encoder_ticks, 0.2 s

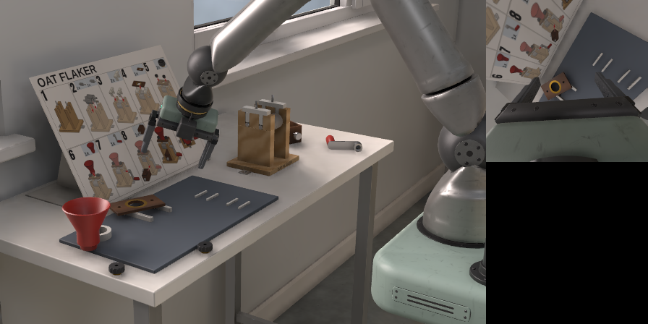R joints -13 27 3 107 -34 25 -81, 611 110 117, 45 -10 -89, -74 -60 -31, 110. Torso joints 514. Camera -352 1343 647, 51 -79 -33, -84 -55 1
1898,2350,2082,3270,1659,2335,1121,110,514

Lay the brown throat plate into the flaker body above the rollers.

1825,2405,2079,3217,1569,2401,1071,110,514
